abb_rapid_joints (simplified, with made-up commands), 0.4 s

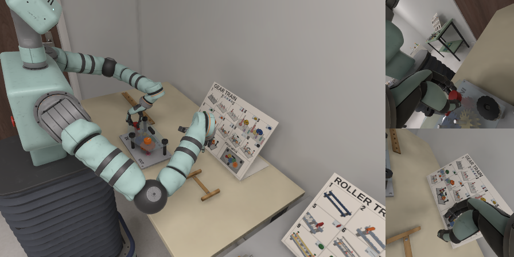R joints 28 55 -12 106 88 -87 25, 501 -301 167, 0 0 -100, 87 50 0, 28, tips 13 19 105, 20 59 105, 5 60 105. L joints 70 28 -71 87 152 -137 -70, 363 78 100, 0 3 -100, 96 -28 -1, 18, tips 13 -22 105, 21 -52 106, 6 -54 105. Torso joints 287. Base. Camera -8 -872 807, 49 64 -59, 82 -56 7
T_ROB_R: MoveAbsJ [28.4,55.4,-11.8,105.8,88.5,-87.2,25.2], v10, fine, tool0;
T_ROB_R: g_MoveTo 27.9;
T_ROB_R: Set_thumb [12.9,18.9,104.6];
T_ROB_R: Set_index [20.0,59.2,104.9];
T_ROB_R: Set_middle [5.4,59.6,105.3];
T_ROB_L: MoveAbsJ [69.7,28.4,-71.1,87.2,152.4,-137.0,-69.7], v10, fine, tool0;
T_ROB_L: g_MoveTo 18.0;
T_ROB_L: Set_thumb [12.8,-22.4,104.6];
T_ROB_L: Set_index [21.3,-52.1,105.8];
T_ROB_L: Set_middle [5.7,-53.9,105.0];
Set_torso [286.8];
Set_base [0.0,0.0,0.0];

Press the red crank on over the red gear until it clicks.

T_ROB_R: MoveAbsJ [28.6,55.3,-12.0,105.5,88.5,-87.3,25.2], v10, fine, tool0;
T_ROB_R: g_MoveTo 28.1;
T_ROB_R: Set_thumb [13.0,18.7,104.6];
T_ROB_R: Set_index [20.0,59.4,105.0];
T_ROB_R: Set_middle [5.5,59.3,104.9];
T_ROB_L: MoveAbsJ [68.9,27.8,-71.0,86.1,151.2,-137.1,-70.5], v20, fine, tool0;
T_ROB_L: g_MoveTo 3.1;
T_ROB_L: Set_thumb [15.9,-46.3,95.6];
T_ROB_L: Set_index [18.3,-40.9,101.7];
T_ROB_L: Set_middle [4.7,-42.7,100.6];
